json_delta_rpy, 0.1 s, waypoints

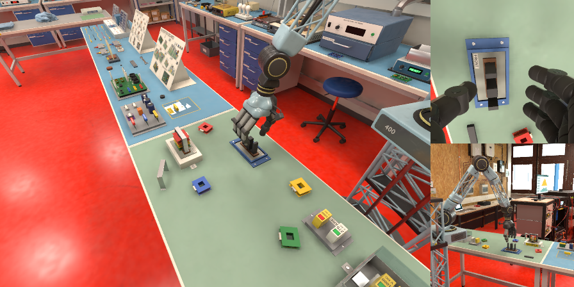R 557 -251 122, 14 0 -99, 97 21 14, 69, tips 0 -48 176, 30 44 178, 0 44 178, -30 44 178. Base. Camera 826 325 653, -15 -72 -68, -97 23 -3

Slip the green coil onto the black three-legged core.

{"arm": {"position": {"x": 1.3, "y": 48.1, "z": 2.3}, "rotation": {"roll": -2.2, "pitch": -5.1, "yaw": -4.4}, "thumb": {"thumb_x": 0.0, "thumb_y": 0.2, "thumb_z": 0.0}, "index": {"index_x": 0.0, "index_y": 0.5, "index_z": 0.0}, "middle": {"middle_x": 0.0, "middle_y": 0.7, "middle_z": 0.0}, "ring": {"ring_x": 0.0, "ring_y": 0.5, "ring_z": 0.0}}, "base": {"forward": -0.4, "left": 0.0, "turn_left": 0.0}}
